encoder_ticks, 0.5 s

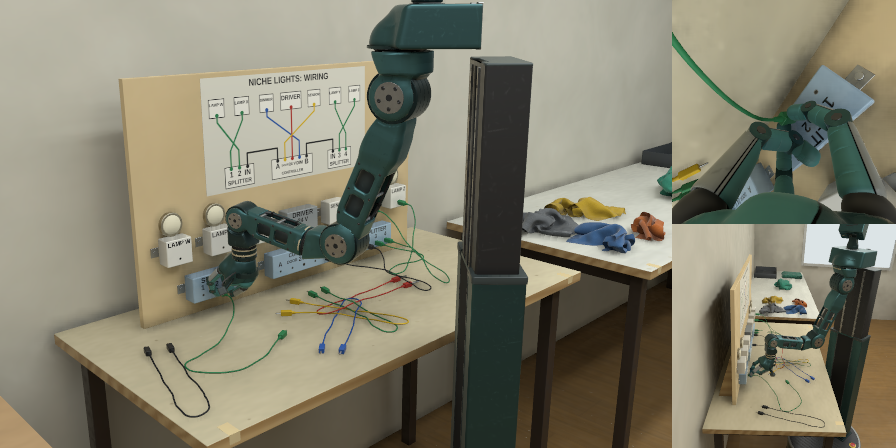R joints 24 15 87 -1 -101 20, 500 -230 60, 47 -47 -75, 53 -52 66, 21, tips 0 29 105, 11 7 149, -12 7 148. Torso joints 763. Base. Camera 151 1479 735, 4 -96 -28, -100 -3 -1
2326,2219,3042,2038,897,2278,21,0,29,105,11,7,149,-12,7,148,763,0,0,2048

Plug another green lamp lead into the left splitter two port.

2331,2230,3027,2040,910,2274,6,0,30,105,-6,-4,137,6,-4,137,763,0,0,2048
